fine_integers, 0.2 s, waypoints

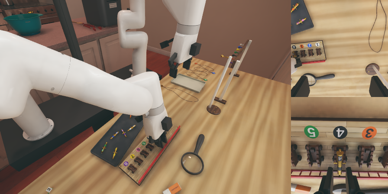R 530 2 52, 29 2 -96, -13 99 -2, 20. L 447 201 255, 0 0 -100, 0 100 0, 89. Camera 706 -270 545, -53 55 -65, 71 70 1
52997,194,5161,-1845,28386,49,2014,44656,20087,25451,49,-31412,5,8900

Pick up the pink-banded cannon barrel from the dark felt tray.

52912,186,6091,-1855,28373,47,2014,43933,19050,23954,1731,-30978,28,8900
